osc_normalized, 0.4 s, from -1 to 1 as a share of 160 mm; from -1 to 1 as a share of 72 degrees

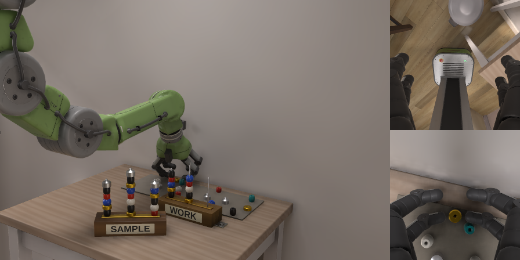R 514 -557 838, 43 -22 -88, -45 -89 0, 29, tips 18 -22 131, 18 22 130, -18 22 130, -18 -22 130. L 460 -10 987, 0 0 -100, 0 -100 0, 126, tips 18 74 147, 18 -74 147, -18 -74 147, -18 74 147. Base. Camera -658 -377 1253, 96 -18 -23, -18 -98 3

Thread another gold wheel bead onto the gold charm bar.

[-0.001, 0.003, -0.040, 0.000, 0.000, 0.000, 0.75, 0.000, 0.022, 0.000, 0.000, -0.040, 0.000, 0.000, -0.033, 0.003, 0.000, 0.035, 0.003, 0.000, 0.000, 0.000, 0.000, 0.000, 0.000, -1.00, 0.000, 0.000, 0.000, 0.000, 0.000, 0.000, 0.000, 0.000, 0.000, 0.000, 0.000, 0.000, 0.000, 0.000, 0.000]
